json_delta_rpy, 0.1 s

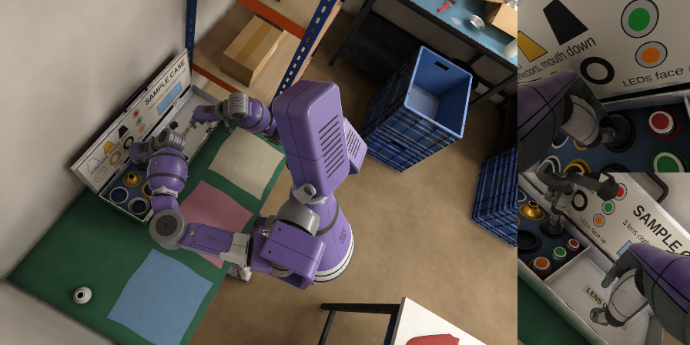R 485 -151 142, 0 0 -100, 98 20 0, 22, tips 15 21 124, 15 73 125, 6 44 74, -10 40 66. L 610 45 78, 0 0 -100, -90 -43 0, 7, tips 16 -32 124, 15 -64 126, 7 -45 63, -10 -43 55. Base. Camera 253 411 1175, -3 -45 -89, -87 -42 25

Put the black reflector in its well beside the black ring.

{"left": {"position": {"x": 0.0, "y": -0.5, "z": -2.2}, "rotation": {"roll": 0.0, "pitch": 0.0, "yaw": 0.3}, "grip": 0.00}}
